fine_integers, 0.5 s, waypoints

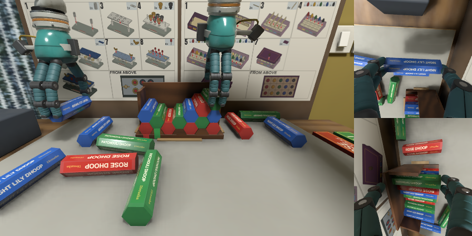R 585 -86 132, 29 0 -96, -96 0 -29, 117, tips 0 -68 146, 12 66 147, -12 66 147. L 552 250 98, 0 0 -100, 100 -1 0, 110, tips 0 64 146, 12 -63 147, -12 -63 147. Base. Head 0 21. Camera 194 0 193, 94 0 -35, 0 -100 0
58471,-8588,13152,-20625,20675,-3075,11747,0,-6846,14569,1151,6604,14727,-1152,6619,14710,55221,24995,9823,22303,22112,78,10984,0,6413,14636,1151,-6279,14704,-1152,-6281,14731,0,0,0,14,3607

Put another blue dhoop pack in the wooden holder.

57528,-11404,14035,-21069,21023,-2380,11867,0,-6894,14573,1152,6658,14731,-1151,6729,14711,55663,13710,14983,22312,22130,58,9491,0,5416,14804,1151,-5376,14898,-1152,-5568,14890,-18,3,1,1,3580
